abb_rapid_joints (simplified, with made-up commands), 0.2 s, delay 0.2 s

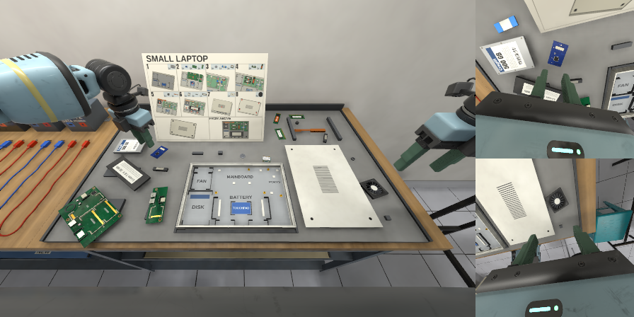R joints 127 76 -84 114 -83 102 -139, 429 -404 183, 0 -1 -100, -3 -100 1, 70. L joints 128 42 -107 77 100 -81 9, 601 306 87, -1 0 -100, -42 -91 1, 28. Torso joints 377. Base. Head 0 50. Camera 202 0 475, 64 0 -77, 0 -100 0
T_ROB_R: MoveAbsJ [127.2,76.1,-84.2,114.1,-82.7,102.0,-139.2], v10, fine, tool0;
T_ROB_R: g_MoveTo 70.0;
T_ROB_L: MoveAbsJ [128.3,41.7,-107.3,77.4,99.8,-81.2,8.9], v10, fine, tool0;
T_ROB_L: g_MoveTo 28.3;
Set_torso [377.2];
Set_base [0.0,0.0,0.0];
Set_head [0.0,49.9];

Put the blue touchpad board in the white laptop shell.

T_ROB_R: MoveAbsJ [127.2,76.1,-84.2,114.1,-82.7,102.0,-139.3], v10, fine, tool0;
T_ROB_L: MoveAbsJ [123.3,34.7,-106.1,66.5,99.0,-79.0,0.7], v300, fine, tool0;
Set_base [-0.1,0.0,0.0];
